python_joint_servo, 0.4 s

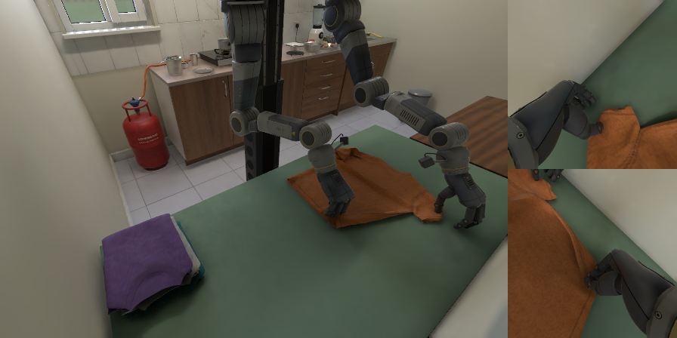R joints 19 2 -27 96 -5 -63 10, 471 -163 825, -4 0 -100, 100 -2 -4, 0, tips 14 42 125, 22 50 125, 4 47 126, -12 47 122, -28 49 110. L joints -6 46 -11 36 7 -44 2, 681 89 818, 0 1 -100, -98 20 1, 43, tips 15 -18 124, 21 -75 126, 4 -76 126, -13 -75 122, -28 -77 109. Torso joints 658. Base. Camera 733 -627 1354, -66 44 -61, 57 82 -2
right.servo_j([0.329, 0.039, -0.466, 1.670, -0.085, -1.105, 0.176])
right.gripper.move(0.000)
right.move_thumb(0.014, 0.042, 0.125)
right.move_index(0.022, 0.050, 0.125)
right.move_middle(0.004, 0.047, 0.126)
right.move_ring(-0.012, 0.047, 0.122)
right.move_little(-0.028, 0.049, 0.110)
left.servo_j([-0.104, 0.794, -0.194, 0.631, 0.116, -0.776, 0.030])
left.gripper.move(0.043)
left.move_thumb(0.015, -0.018, 0.124)
left.move_index(0.021, -0.075, 0.126)
left.move_middle(0.004, -0.076, 0.126)
left.move_ring(-0.013, -0.075, 0.122)
left.move_little(-0.028, -0.077, 0.109)
torso.move(0.658)
base.move(0.000, 0.000, 0.000)

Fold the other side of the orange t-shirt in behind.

right.servo_j([0.328, 0.041, -0.466, 1.668, -0.084, -1.105, 0.177])
right.move_thumb(0.017, 0.064, 0.115)
right.move_index(0.020, 0.039, 0.121)
right.move_middle(0.005, 0.041, 0.122)
left.servo_j([-0.102, 0.780, -0.194, 0.647, 0.115, -0.776, 0.030])
left.gripper.move(0.027)
left.move_thumb(0.015, -0.026, 0.123)
left.move_index(0.021, -0.069, 0.125)
left.move_middle(0.004, -0.070, 0.125)
left.move_ring(-0.013, -0.069, 0.122)
left.move_little(-0.028, -0.071, 0.109)
